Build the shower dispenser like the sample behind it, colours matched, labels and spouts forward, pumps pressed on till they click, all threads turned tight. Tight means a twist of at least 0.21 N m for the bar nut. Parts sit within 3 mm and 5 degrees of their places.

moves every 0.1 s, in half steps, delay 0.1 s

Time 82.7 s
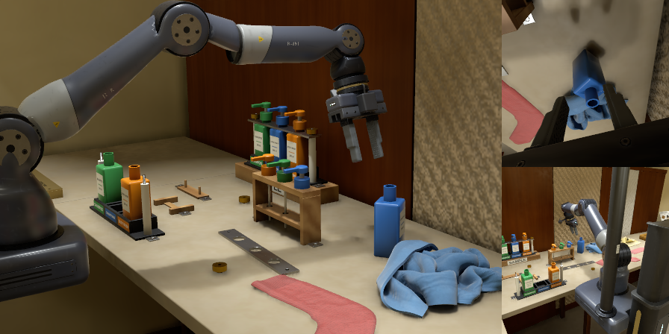C514 R556590634518593469585501553045e468524620

hold
R499498499
hold
R504502490
R511510477
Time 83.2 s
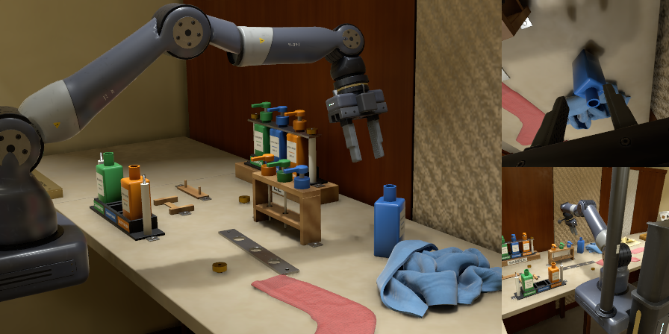C514 R556590634518593468586500551045e468524620

R521522462
R527532450
R528540446
R525540455
R518540467
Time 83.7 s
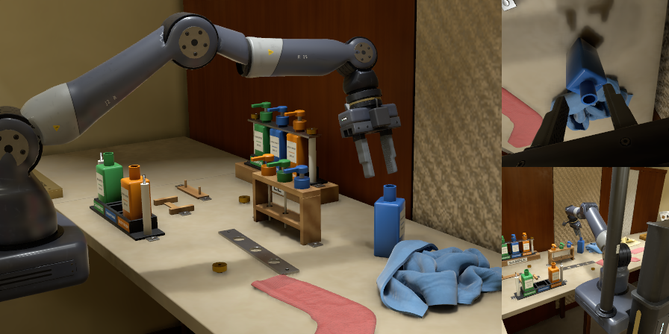C514 R563598623518593469586501551045e473531615

R510536479
R503524489
hold
R499500499
hold
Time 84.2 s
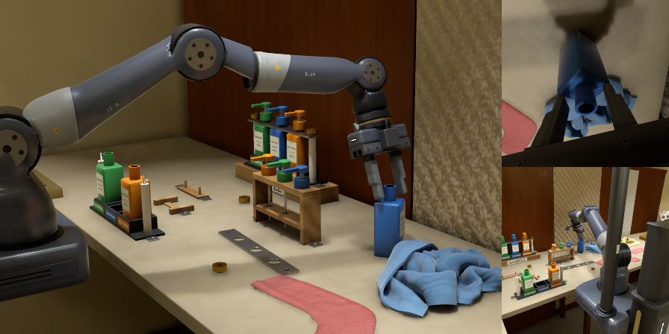C514 R565605620518593468586500551045e475533614

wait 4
R497498500
hold
hold
hold
R499498499500500500474
hold
hold
hold
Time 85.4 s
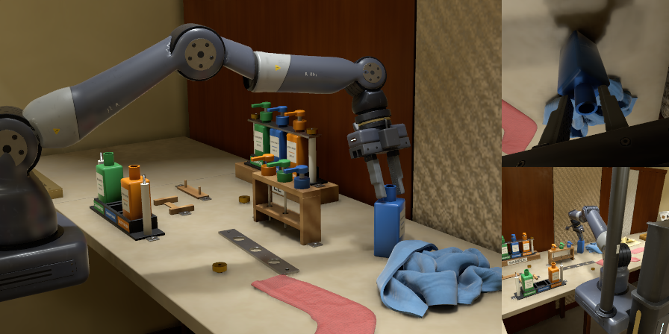C514 R565605620518593468586501551024e475533614

hold
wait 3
R499490499
R499472499
R497444500
R497416500
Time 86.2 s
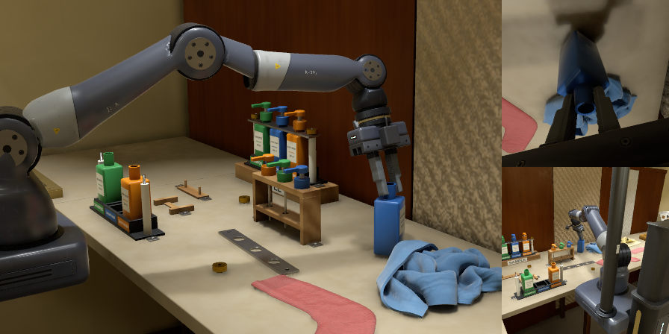C514 R565601620518593468586501551023e474531613

R499394499
R499384499
R492382503500494500500
R480388509500484500500
R468406516500472500500
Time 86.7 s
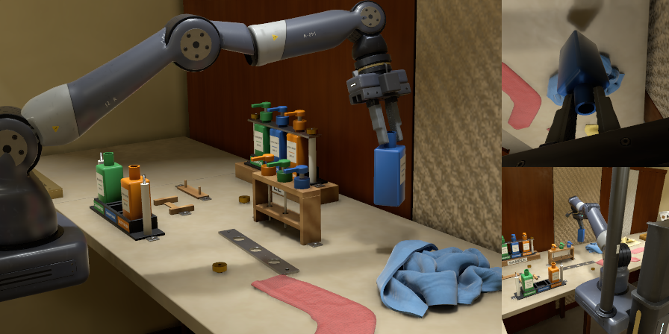C514 R564573620519593469584500554023e471525613

R455440523500460500500
R444468529500450500500
R432484534500442500500
R425494539500436500500
R421500540500434500500
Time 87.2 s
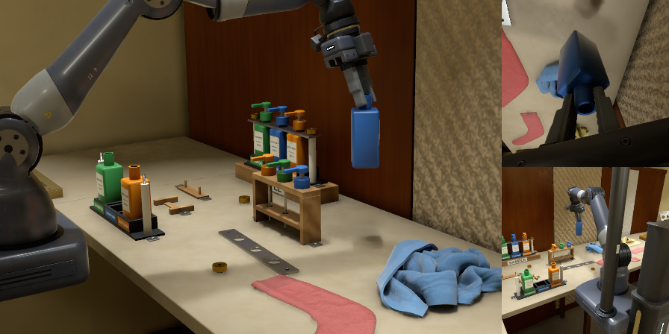C514 R550561628531593480553501585023e450499610

R420500541500432503500
R421498540500434503500
R421500540500434500500
R418500540500432500500
R418498540501432501500
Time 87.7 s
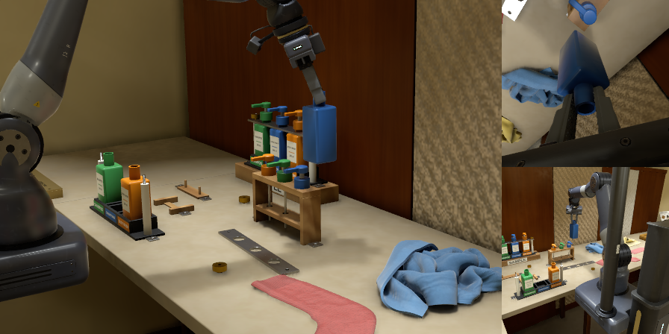C514 R529561639537593502492501600023e430485605

R420498541500432503500
R420498539499432501500
R417498539500432500500
R417498539500432500500
R415500540500432500500
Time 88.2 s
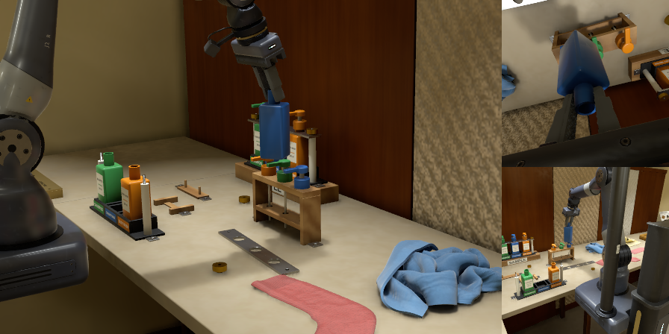C514 R507561650528593523435501576023e417480601

R415500540500432500500
R415498537500432503500
R415498537500432503500
R415500537500430500500
R415500534500432500500
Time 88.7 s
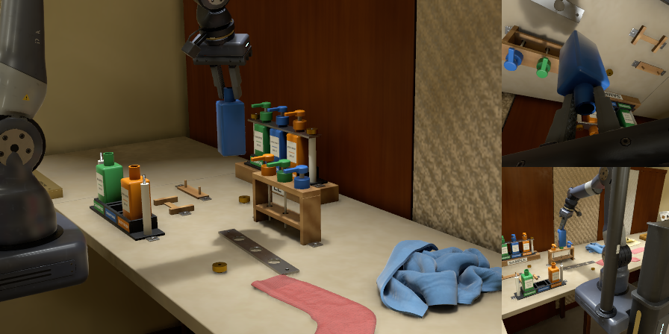C514 R484561661508594534402500522023e410478600

R417498533500432500500
R417498533500432500500
R417500533501434501500
R415500532501434501500
R415498532500432500500
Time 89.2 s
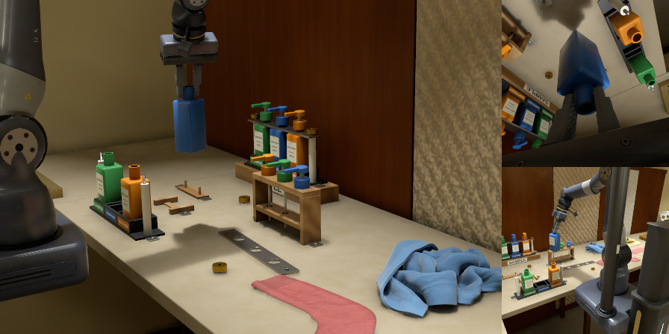C514 R459561672484593532411500454023e408478601

R417498530500432500500
R417498530499432501500
R420500530501434501500
R420502530501432501500
R422508527500436500500
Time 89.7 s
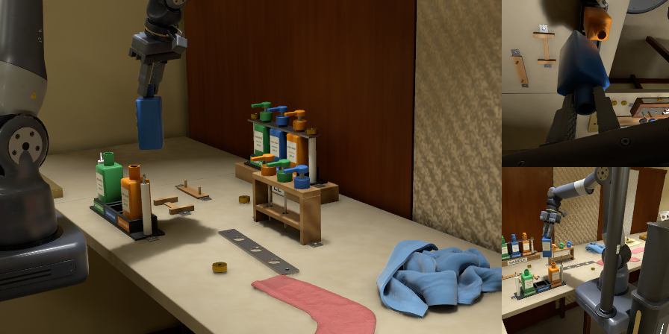C514 R439561679469593518451500413023e407479607

R432522523500444500500
R446546517501454501500
R465580510501470501500
R480602506500484500500
R493604501
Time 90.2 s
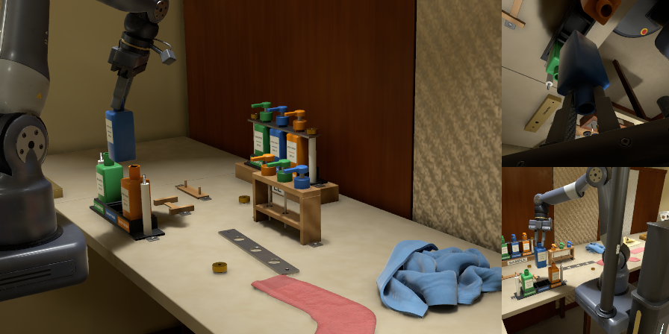C514 R424575685464593503491500400023e409482618

R499592499
R503566497
R503538497
R500516497500500500500
R500502497
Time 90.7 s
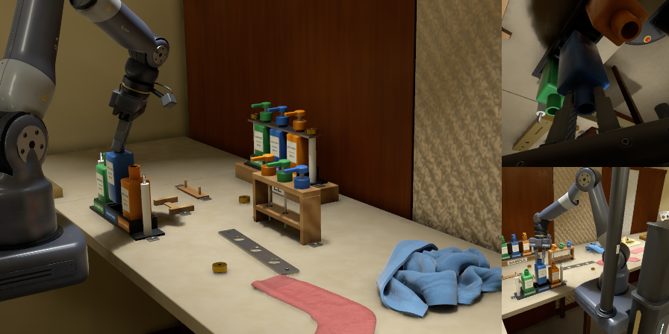C514 R424594685464593503492500400023e413486625

hold
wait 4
R503498497
hold
hold
hold
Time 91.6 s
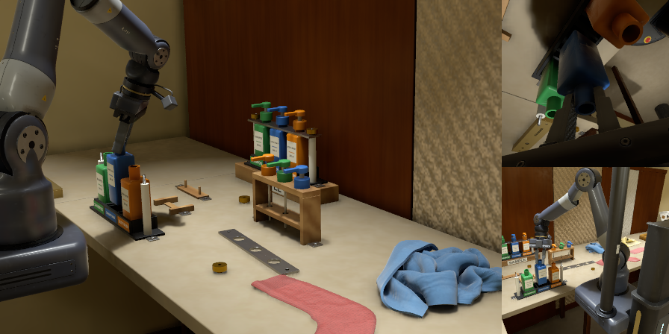C514 R424594685464593503492500400023e414486625

R499500499
R499506499
R500510497
R500510497
R499510499
R499510499
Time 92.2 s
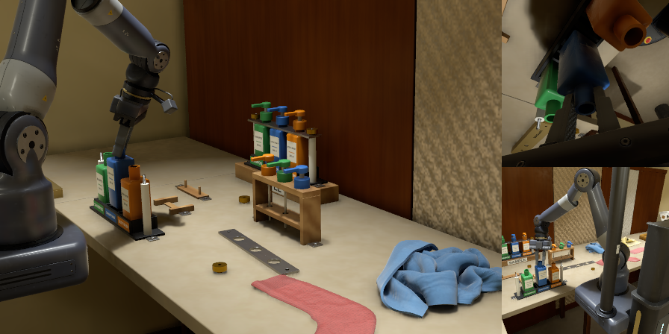C514 R424596685464593503492500400023e414487627

R500510497
R500508497
R500510497
R500510497
R500510497
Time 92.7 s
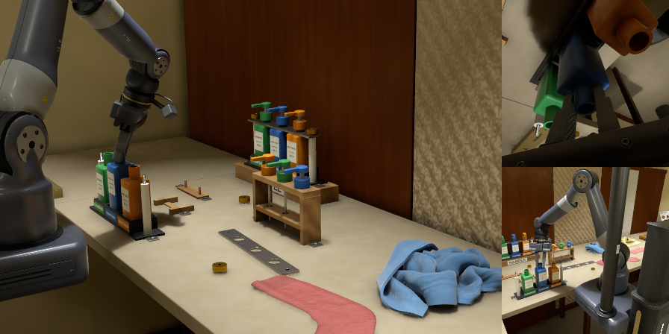C514 R424599685464593503492500400023e415487628

R500510497
R499510499
R499510499
R500510497
R500510497
